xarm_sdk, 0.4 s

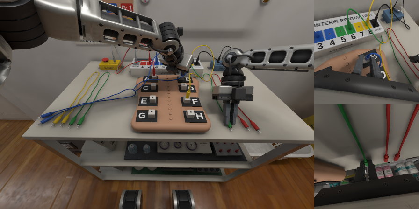R 359 -254 16, -65 2 -76, -3 -100 0, 10. L 571 -106 87, 53 -38 -76, -58 -82 0, 20. Base. Head 0 46. Camera 121 0 345, 70 0 -72, 0 -100 0
right.set_servo_cartesian([359.0, -254.5, 15.8, -179.8, 40.2, -1.4])
right.set_gripper_position(81)
left.set_servo_cartesian([570.8, -105.6, 87.1, 179.7, -40.7, -35.2])
left.set_gripper_position(152)
base.move(0.0, 0.0, 0.0)
head.move(-0.1, 45.9)

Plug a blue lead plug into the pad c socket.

right.set_servo_cartesian([359.1, -250.0, 53.6, -179.8, 36.8, 1.3])
right.set_gripper_position(0)
left.set_servo_cartesian([556.9, -83.0, 120.0, 180.1, -37.1, -35.6])
